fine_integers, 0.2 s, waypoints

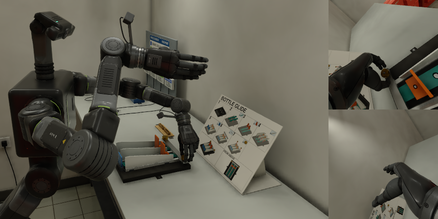R 470 -245 547, 83 54 -11, 54 -84 -8, 96, tips 15 -12 123, 21 106 124, 4 106 125, -13 107 122, -28 104 102. L 532 43 57, 0 1 -100, -20 98 1, 41, tips 15 -19 124, 23 -74 126, 6 -75 125, -10 -41 63, -22 -40 57. Base. Camera 275 -1138 721, 13 93 -35, 99 -13 2
47047,-24544,54662,-19996,-5037,-17490,9600,1496,-1204,12306,2111,10565,12424,395,10634,12532,-1254,10669,12162,-2815,10436,10223,53181,4316,5749,3140,-31245,-202,4104,1525,-1880,12436,2325,-7429,12562,591,-7540,12521,-982,-4148,6323,-2204,-4023,5664,0,0,0

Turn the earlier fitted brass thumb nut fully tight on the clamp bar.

47069,-24530,54640,-20001,-5050,-17498,9600,1492,-1200,12307,2112,10562,12425,393,10631,12533,-1256,10666,12164,-2816,10434,10224,53119,4262,5805,7600,-30441,-71,4099,1537,-1817,12438,2327,-7500,12557,592,-7505,12526,-983,-4086,6485,-2174,-4025,5760,-19,0,-2
